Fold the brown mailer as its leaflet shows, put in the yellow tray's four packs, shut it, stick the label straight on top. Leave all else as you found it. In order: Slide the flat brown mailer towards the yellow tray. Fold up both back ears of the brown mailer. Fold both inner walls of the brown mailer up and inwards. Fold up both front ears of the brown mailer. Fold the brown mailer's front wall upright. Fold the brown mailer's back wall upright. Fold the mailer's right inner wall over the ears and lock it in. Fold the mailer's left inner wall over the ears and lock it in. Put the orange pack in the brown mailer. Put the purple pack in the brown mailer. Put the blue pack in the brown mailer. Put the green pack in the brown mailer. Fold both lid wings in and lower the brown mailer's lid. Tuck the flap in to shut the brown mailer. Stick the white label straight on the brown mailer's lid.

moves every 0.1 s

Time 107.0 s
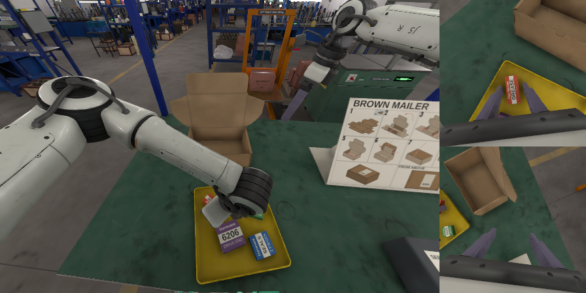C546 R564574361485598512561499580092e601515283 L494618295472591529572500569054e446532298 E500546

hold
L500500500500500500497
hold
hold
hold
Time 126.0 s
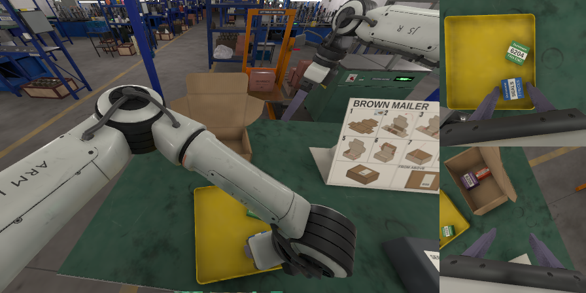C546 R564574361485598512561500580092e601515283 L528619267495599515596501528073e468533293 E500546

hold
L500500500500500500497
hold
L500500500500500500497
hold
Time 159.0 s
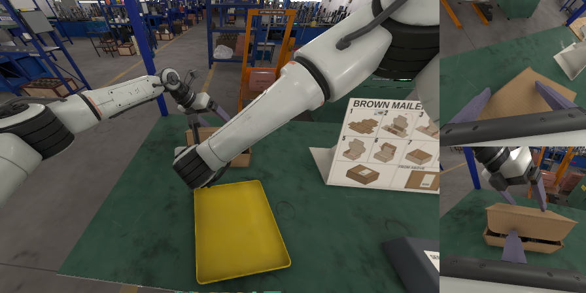C546 R489595336499565576600500501000e547502289 L501596370558579519575457450125e418541295 E500546

R500501503 L502504498499500506500
R500502504 L504506499499500511500
R501502502 L505507500499499513500
R501502500 L505508500499499513500
R501502499e496498498 L504508501499498513500
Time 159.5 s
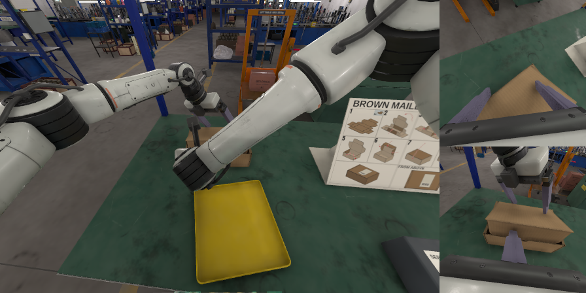C546 R489596335499565576600500501000e546503290 L503599370542589519582472450125e427537298 E500546

R501502499e496499498 L503508503500497512500
R501500496 L503508503500497512500
R501498490 L503509502500496512500
R501493482 L503510503501495513500
R500489478 L502510503501496513500
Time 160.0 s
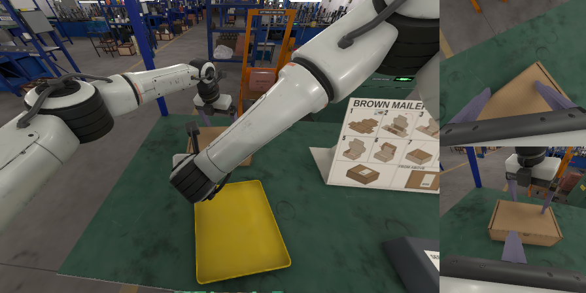C546 R490594329500565576600500501000e545501288 L504601371521596520588490454124e441533299 E500546

R500492485 L502507502500497508500
hold
R500501501500500500500
hold
L502506502
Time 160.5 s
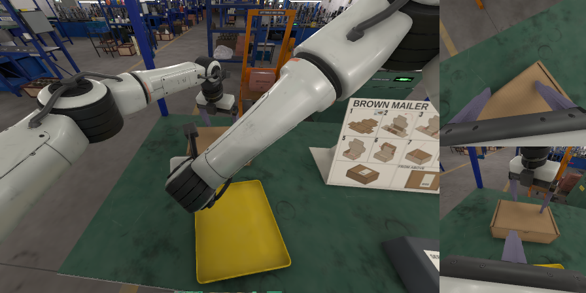C546 R489593326500564577600500501000e545499288 L504601371517597519589493455124e446533299 E500546

L501500504
L500490506
L496475506
L491465501
L480466492
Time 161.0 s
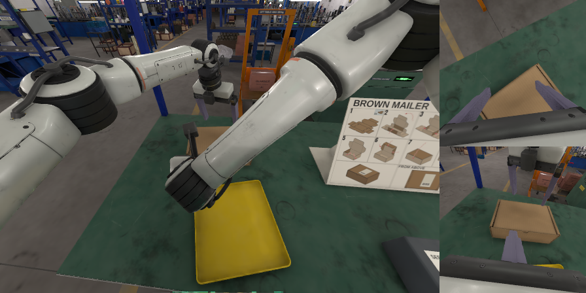C546 R489593326499564577600500501000e544499287 L500590371516597520590494456124e445528298 E500546

L474473486
L481485490
L494496496
hold
L500500500
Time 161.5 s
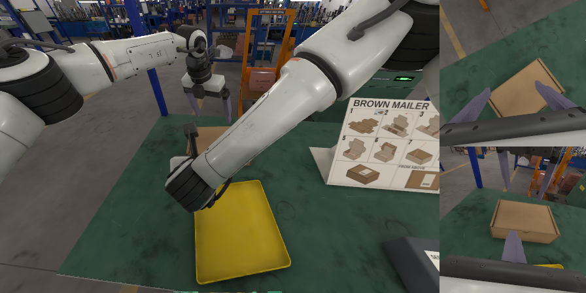C546 R489593326499564577600500501000e544499287 L494584368516597520590495456124e434522297 E500546

B500500499
B497500492
B492500479
L501500500 B487500464
R502499499 L502499499 B482501451
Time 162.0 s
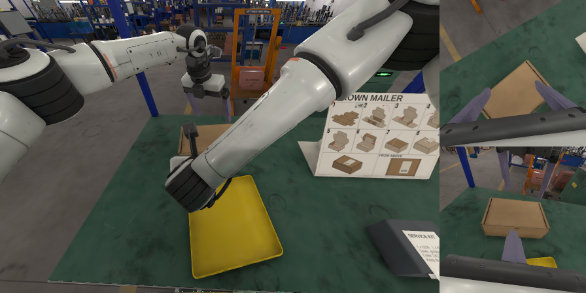C546 R490593326500564576600500501000e543499289 L494584368516597520590494456124e432523297 E500546

L502500499 B479501441
B476502434
R500500500500501500500 L501500500 B475502431
R500500500 B475502431
B477501435
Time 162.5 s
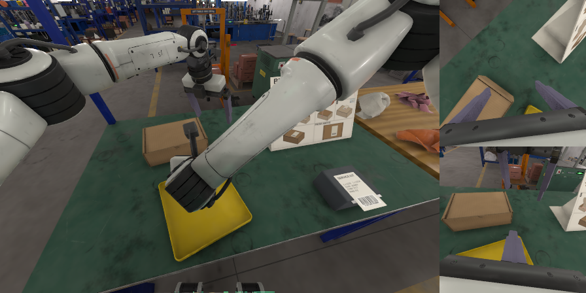C546 R490593326500564576600500500000e542499290 L495584368516597520590495456124e432523297 E500546

B480501442
B483501452
B487501465
R499500500 L498500501 B493500479
L498500501
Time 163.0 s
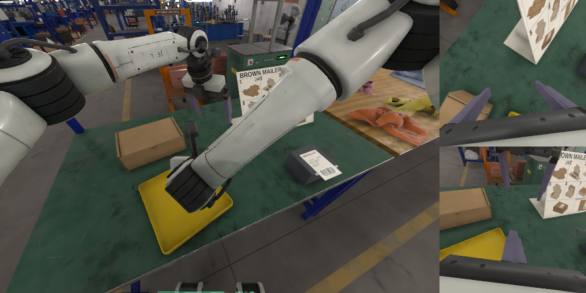C546 R490592326500564577600500500000e544499288 L494584368516597520590495456124e434523298 E500546

R499501501 L498501501
hold
R499500500500499500500
hold
R500500500500500500500
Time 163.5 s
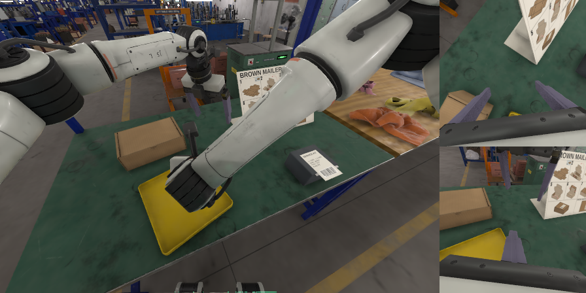C546 R489593326499564576600500501000e545499287 L494584368516597520590495456124e434523297 E500546

hold
hold
hold
R521494508496504496528 L478501500500494499460
R543489516492509492500 L457501501501488499460
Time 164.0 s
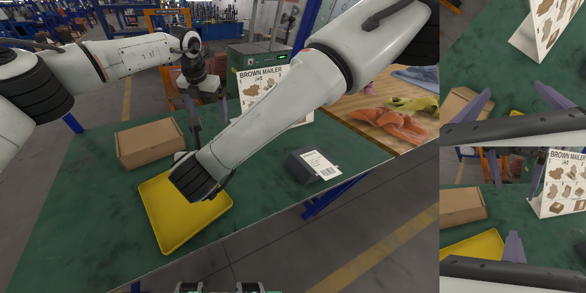C546 R496591329506567574600496496000e547498287 L487585368515596522592494462124e430522297 E500546

R551492516489511492500 L449501502501486499460
R553499512487510492500e534493498 L450502500500486499500
R555503508485510493500e535495497 L450501500500486499460
R554503502484510495500e537499498 L450501501500487499460
R554503497482509497500e541502497 L450501501500487499460
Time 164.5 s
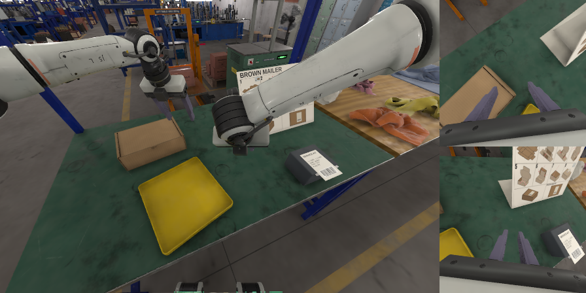C546 R526591333527583549596480481028e568495286 L459585369511596527599492487080e409522291 E500546

R554504492480508499500e544505494 L450502501500486499460
R551504486478508502500 L450502501501486499467
R547503482477507505500 L450501500501487499500
R542503479478505508500 L449501500500487499500
R536503476479504511500 L450502501500486499500
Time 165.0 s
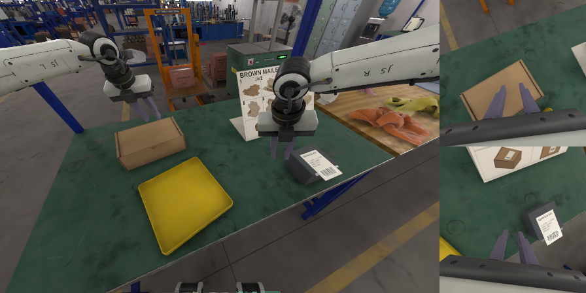C546 R552592323521598508596481478028e595500281 L431586369506595530598489514037e394523282 E500546

R529502475480504514500 L450502501500486499500
R524501476482503517500 L450502500501486499500
R519501478486503519500 L449502500501486499500
R515501479488503520500 L453501500500488499500e489501489
R512500482490503522500 L472500500500493499500e495497495
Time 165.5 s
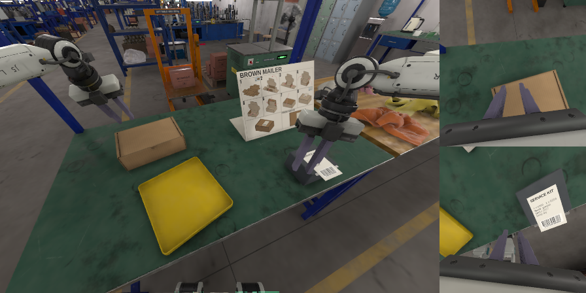C546 R563593311484596478596510474028e617513268 L405587369501595532592487537037e385525275 E500546

R510499485493503524500 Le498498497
R510498488497504524500 L500500501500499501500
R509498491499504524500
R509498494502505524500
R510498497504506523500
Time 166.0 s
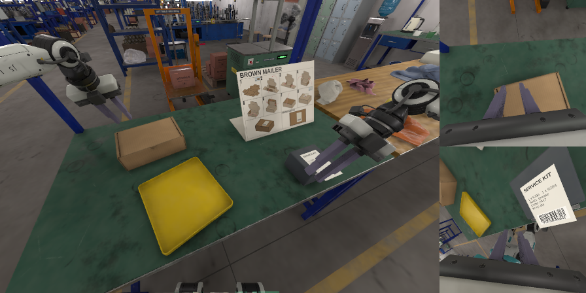C546 R568592305440578480579552467028e632527250 L404587369500595532591487539037e385524275 E500546

R513497499506507522500
R514497500509508522500
R517497502511510521500
R520496503512511519500
R523496503513511517500
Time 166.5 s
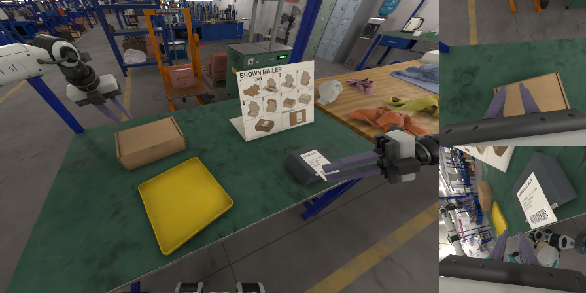C546 R578590306413549506545584469028e637536231 L404587369500595532591487538037e385524275 E500546

R526497503514512516500
R530497503515514514500
R533497501515515512500
R535496499516516510500
R535499499515516508500
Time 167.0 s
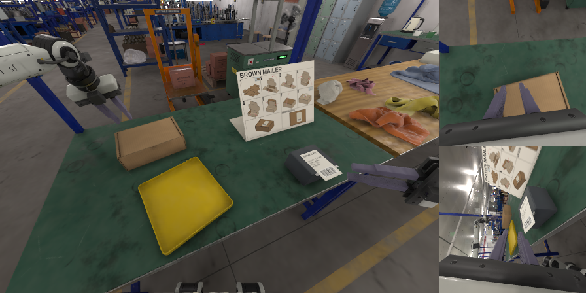C546 R596588307412521542517598488028e638539215 L404587369500595532591487538037e385524275 E500546

R522515499509510505500
R507529500
R499529501
R499520500 L500500500
R499510499
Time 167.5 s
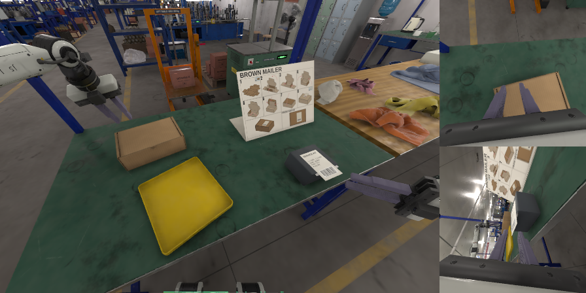C546 R600600306414515548513599492028e638539221 L404587369500595532591487538037e385524275 E500546

hold
hold
hold
R491502506
R483503511
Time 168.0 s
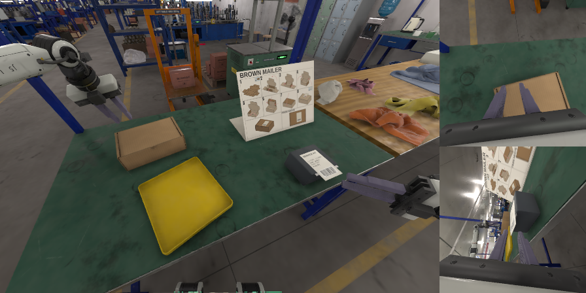C546 R597601308414516548514599492028e638540222 L404587369500595532591487539037e385524275 E500546

R481503510
R485502508
R490502506
R494502503
R497501501
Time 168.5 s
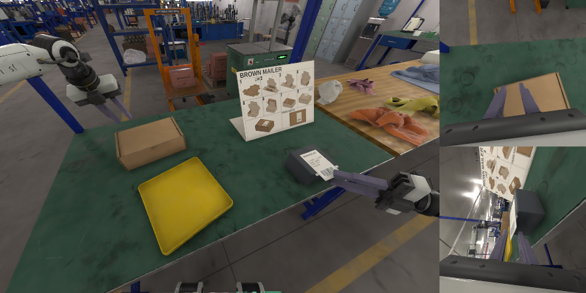C546 R591602311414516548514599492028e638540226 L404587369500595532591487539037e385524275 E500546

hold
hold
R501500500500500500472
hold
R500500500
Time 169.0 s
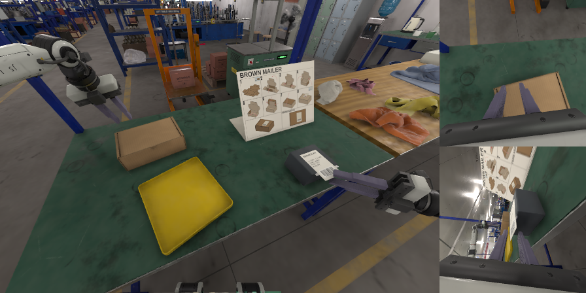C546 R591602312414516548514599492026e638540226 L404587369500595532591487539037e385524275 E500546

hold
hold
hold
R500502500
R500499500
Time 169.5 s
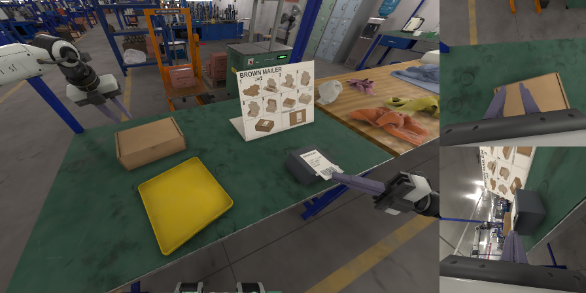C546 R591601312413513548510599491001e638540226 L404587369500595532591487539037e385524275 E500546

R500493500502499497500
R501486500503500498500
R502480500504500499500
R502473499504499501500
R503472499503499502500
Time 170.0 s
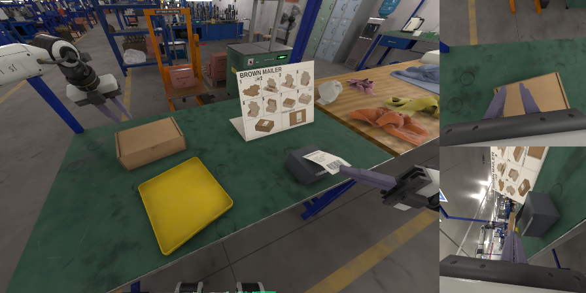C546 R591590311413509548508600496000e638539221 L404587369500595532591487539037e385524275 E500546

R502482499
R500494499
hold
hold
R500500500500500501500
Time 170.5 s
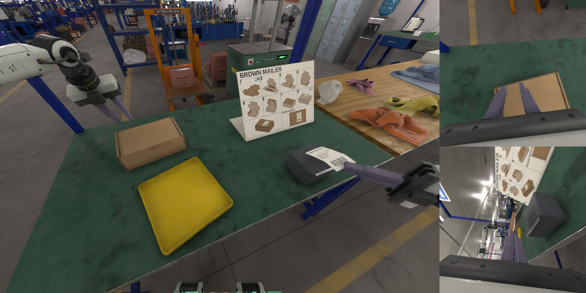C546 R592587311413508548507600496000e638539218 L404587369500595532591487539037e385524275 E500546

hold
R494491502
R482475505
R469471508500499500500
R458483511
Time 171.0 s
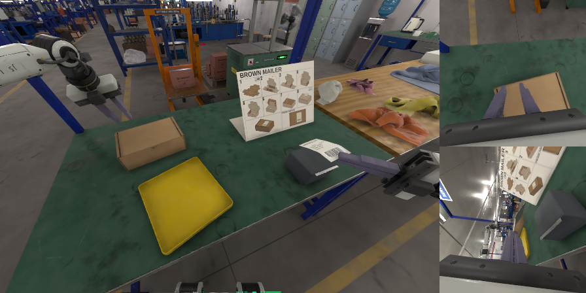C546 R582578314412507547507600496000e638539215 L404587369500595532591487539037e385524275 E500546

R452494513500498500500
R450499513
R450500514500499500500
R450499514500499500500
R450499513500499500500
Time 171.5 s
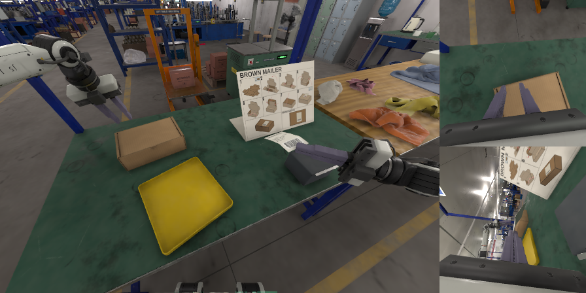C546 R553577322411507544507600497000e638538227 L404587369500595532591487539037e385524275 E500546

R451500513500499500500
R451500513500499500500e494498538
R450499514
R451499514500499500500
R451500513
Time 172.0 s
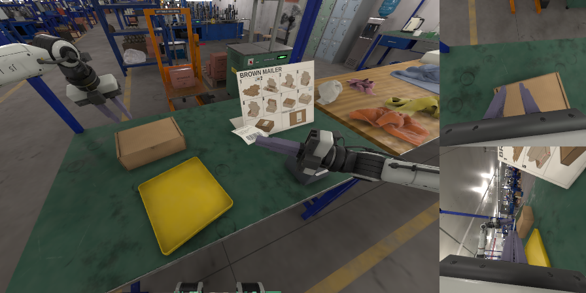C546 R525577329410507542506600497000e633539248 L404587369500595532591487539037e385524275 E500546

R451499514500499500500
R450499514
R451499514
R451499514500499500500e474519533
R451499515e471518532
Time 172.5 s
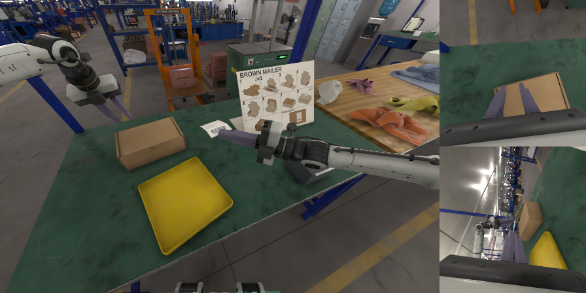C546 R497576337408508540507600497000e621548268 L404587369500595532591487539037e385524275 E500546

R451499515
R452499514500499500500
R452499515
R451499516
R451500515500500500500
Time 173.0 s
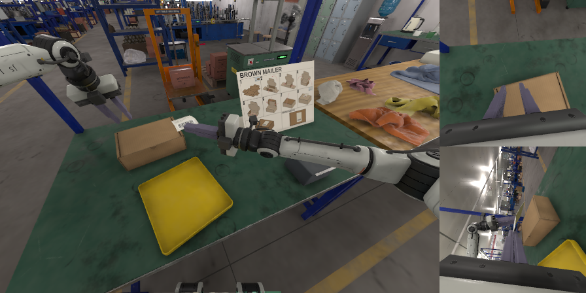C546 R469576344408508538507600497000e600559283 L404587369500595532591487539037e385524275 E500546

R452499515501499500500
R451498516
R451501515500500501500 L506500502
R452503515500500501500 L518500505
R459514514500499500500 L526500507
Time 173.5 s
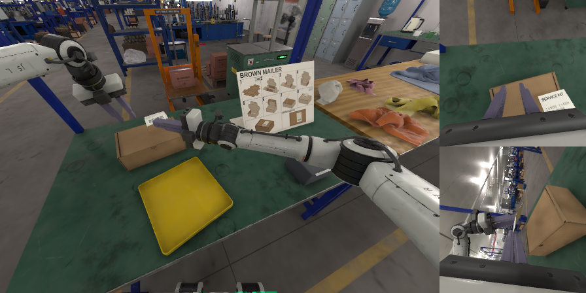C546 R442577351407507535506600498000e574560293 L409587371500595532591487538037e387524277 E500546

R470531511 L527500508
R483537507500500500500e470510499 L526503508
R494534503 L526506507
R499525501 L523511506
R496518495 L522516505501501499500
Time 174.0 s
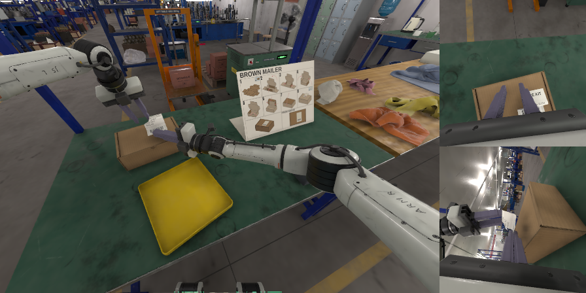C546 R437594356408507538507600497000e560565293 L421591374498595531591489539035e394525283 E500546

R493511491 L517519504
L513520503
L511516503
L510512502
L509509502
